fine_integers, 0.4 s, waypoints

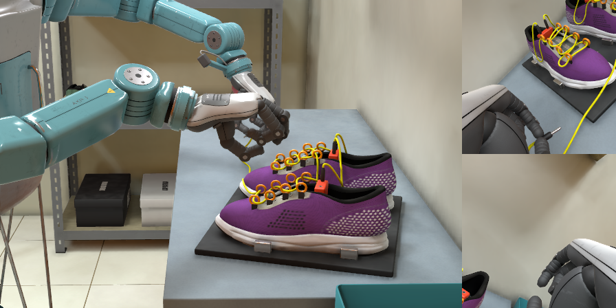R 628 -86 205, 55 28 -79, 82 0 57, 7, tips 17 31 107, 18 63 108, 7 44 74. L 491 372 83, -13 -19 -97, -98 17 10, 0, tips 18 -37 106, 19 -53 108, 6 -45 63. Base. Camera 834 -1166 555, -23 92 -31, 97 24 1
62757,-8591,20496,18683,20440,8932,740,1743,3112,10650,1765,6325,10796,667,4378,7381,49121,37215,8302,18935,-22163,960,0,1786,-3677,10620,1884,-5331,10829,633,-4501,6347,0,0,0

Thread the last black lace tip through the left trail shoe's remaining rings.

62750,-8592,20501,18679,20445,8937,717,1750,3116,10684,1728,6329,10787,665,4379,7392,53110,28280,9853,20652,-21425,1924,8,1890,-4530,10159,2093,-4373,10175,633,-4501,6251,0,1,0
